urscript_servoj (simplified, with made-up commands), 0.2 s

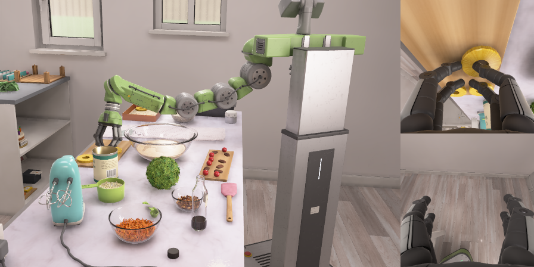R joints 25 -16 92 85 114 156 -157, 479 -380 1150, 64 -30 -71, -42 -91 0, 126, tips 18 -74 147, 18 74 147, -18 74 147, -18 -74 147. L joints 79 57 8 48 116 126 101, 127 852 942, -28 24 -93, -64 -77 -1, 16, tips 18 16 146, 18 -17 146, -18 -12 145, -18 11 145. Torso joints 634. Base. Camera -1472 1184 1519, 86 -40 -30, -42 -91 3
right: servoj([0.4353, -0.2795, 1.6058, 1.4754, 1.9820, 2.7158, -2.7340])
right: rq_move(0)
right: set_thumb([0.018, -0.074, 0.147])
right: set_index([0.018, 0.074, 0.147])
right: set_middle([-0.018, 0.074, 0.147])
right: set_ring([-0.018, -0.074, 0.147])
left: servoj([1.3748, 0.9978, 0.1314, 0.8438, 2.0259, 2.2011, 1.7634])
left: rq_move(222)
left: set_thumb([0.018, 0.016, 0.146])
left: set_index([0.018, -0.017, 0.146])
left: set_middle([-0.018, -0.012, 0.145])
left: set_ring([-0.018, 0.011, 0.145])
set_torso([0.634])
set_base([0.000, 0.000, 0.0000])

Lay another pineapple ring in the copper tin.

right: servoj([0.4342, -0.2796, 1.6058, 1.4758, 1.9814, 2.7156, -2.7334])
left: servoj([1.3748, 1.0010, 0.1313, 0.8411, 2.0244, 2.2018, 1.7621])
left: rq_move(252)
left: set_thumb([0.018, 0.013, 0.145])
left: set_index([0.018, -0.012, 0.145])
set_base([0.000, 0.000, 0.0001])
